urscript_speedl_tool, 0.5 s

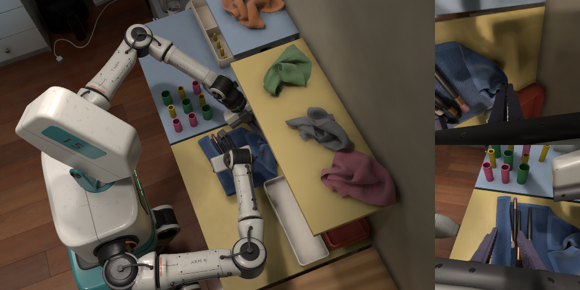R -106 1448 713, -25 86 44, 92 8 38, 47. L 48 1438 788, 54 80 -27, 83 -44 34, 4. Base. Camera 1515, -8 88 47, 100 9 0

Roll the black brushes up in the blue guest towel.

speedl(in_tool([-0.006, -0.082, -0.001, -0.44, 0.17, -0.28]), a=5) # right
rq_move(230) # right
speedl(in_tool([-0.019, -0.001, -0.037, -0.20, 0.05, 0.10]), a=5) # left
rq_move(244) # left
set_base([0.000, 0.000, 0.000])
